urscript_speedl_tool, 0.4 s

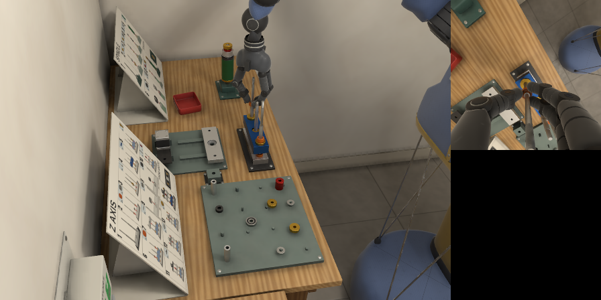R 86 834 1252, 0 100 -4, 89 -2 -46, 8, tips 0 -18 176, 15 11 177, -15 15 178. Base. Camera 976, 0 64 77, 100 0 0

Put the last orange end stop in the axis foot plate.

speedl(in_tool([0.003, -0.001, 0.023, -0.26, -0.64, -0.01]), a=5)
rq_move(255)
set_thumb([0.000, -0.002, 0.001])
set_index([0.000, 0.001, 0.001])
set_middle([0.000, 0.004, -0.001])
set_base([0.000, 0.000, 0.000])
